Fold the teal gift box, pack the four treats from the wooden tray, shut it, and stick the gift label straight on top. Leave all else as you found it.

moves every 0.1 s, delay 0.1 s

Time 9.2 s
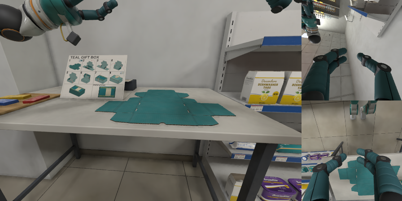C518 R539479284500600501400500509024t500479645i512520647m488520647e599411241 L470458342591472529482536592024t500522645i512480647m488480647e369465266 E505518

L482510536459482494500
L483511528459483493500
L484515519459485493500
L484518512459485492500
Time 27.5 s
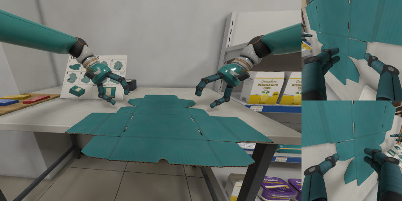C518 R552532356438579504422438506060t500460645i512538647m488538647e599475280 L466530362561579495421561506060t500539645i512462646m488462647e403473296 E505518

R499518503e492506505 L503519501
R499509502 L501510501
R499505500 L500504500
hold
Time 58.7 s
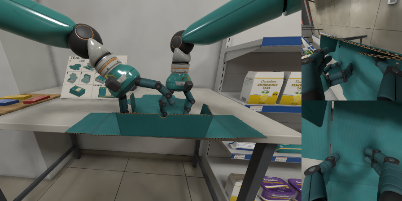C518 R521541345500600500402500479060t500461645i512538647m488538647e570462292 L500529319567574497426567504100t500559646i512441646m488442647e396460292 E505518

Ri500502501 L491501518t500499500
L482499521e494503496
L475497521
L470493515t500501499
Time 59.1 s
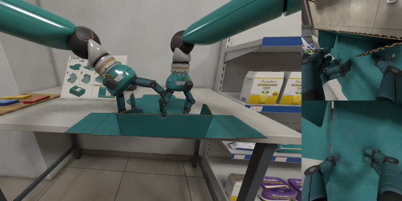C518 R521541345500600500402500479060t500461645i512538647m488538647e570462292 L494528326567574497426567504099t500558646i512441646m488442647e393462290 E505518

Rt500501501 L468492507
L469488501t500501500
L471487496
L482492497
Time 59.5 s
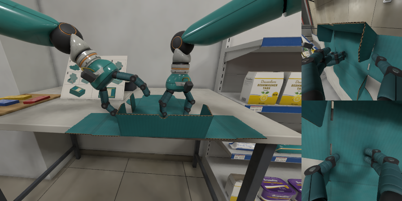C518 R521541345500600500402500479060t500461646i512538647m488538647e570462292 L480523328567574497426567504100t500559645i512441646m488442647e384460283 E505518

hold
hold
L501501502
hold
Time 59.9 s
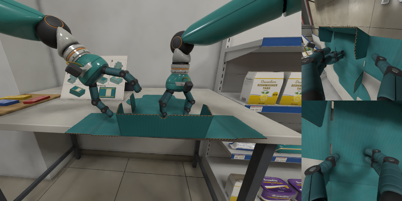C518 R521541345500600500402500479060t500461646i512538647m488538647e570462292 L477522327567574497426567504100t500559646i512441646m488442647e383460282 E505518

Rm500501500
hold
L500502502e501496501
Ri500503500 Le501496501
hold
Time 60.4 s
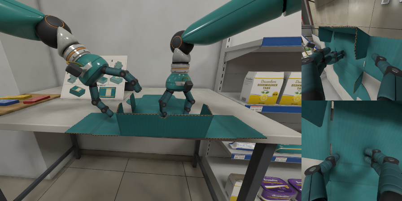C518 R521541345500600500402500479060t500461646i512538647m488538647e570462292 L477522327567574497426567504100t500559646i512441646m488442647e383459283 E505518

hold
hold
R500508500t500491500i500512500m500510500 L497487520500500510500t500492500i500509500m500508500
R500501500t500480500i500523500m500521500 L494473540500500520500t500488500i500513500m500512500
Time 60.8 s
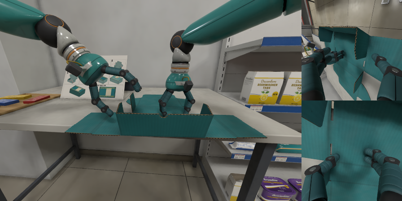C518 R521541345501600500402501479061t500461646i512539646m488539646e570461292 L477520330563578497422563504097t500558646i512443646m488443647e385457284 E505518

R499494499499500501500t500473499i500529499m500528499 L495467549501500524500i500513500m500512500
R498489496500502501500t500477498i500518499m500523498e501489498 L497473547501500525500t500493500i500513500m500512500e551475528
R491489486500507500500t500494499i500502499m500505499 L502488547501499525500i500513500m500512500e564482529
R485494478499512500500t500503500i500495500m500496500 L508506547501499525500t500496500i500512500m500512500e573496528
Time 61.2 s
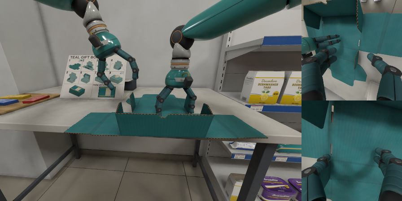C518 R519537342500600500401500484112t500435645i512564646m488566646e571458291 L475510351532595498405532504071t500547646i512459646m488458647e407447296 E505518

R485500478499512500500t500506501i500494501m500493501 L510517540501500521500t500494500i500512500m500512500e568508522
R487500481500511500500 L510517532501500516500t500492500i500512500m500512500e560511514
R488499482500510500500 L509515527502500514500t500489500i500512500m500512500
R489500483499508501500i500499500 L508514522502500512500t500488500i500511500m500512500
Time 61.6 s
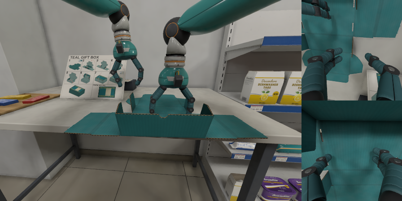C518 R513536333500600500400500501101t500441646i512558647m488559647e571454291 L479516365506600499400506505048t500539646i512473646m488472647e435452303 E505518

R494501491499504501500m500499500 L505510512501500507500t500488500i500505500m500505500
R498501498 Lt500487500i500504500m500505500
Lt500498499
Lt500490496i500510497m500511497
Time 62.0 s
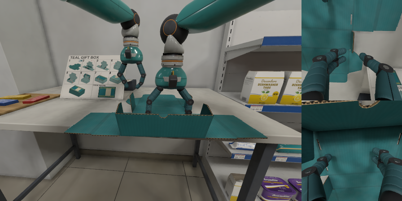C518 R511536331500600500400500505100t500441646i512558647m488558647e571454291 L480518368500600500400500505028t500525646i512480646m488479647e443455303 E505518

Lt500495500i500501500m500502500
Lt500487497i500507498m500508497
L501501499t500503502i500497502m500496501
R500501500 Lt500501501i500497501
